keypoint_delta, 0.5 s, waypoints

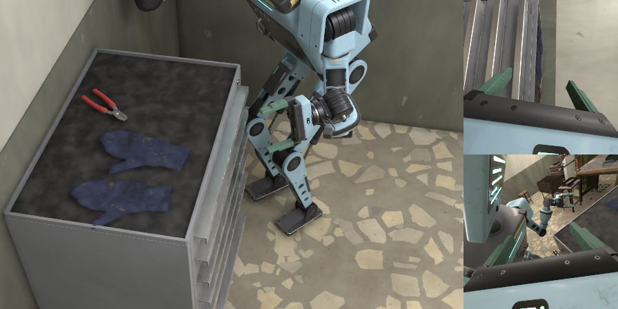R -182 989 1763, 80 29 -53, -59 18 -79, 110. L 89 1234 1312, -91 7 -41, -16 -97 19, 110. Camera 1382, 0 71 70, 100 1 0

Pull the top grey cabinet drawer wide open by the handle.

R500500500 L445590487513478494470486544
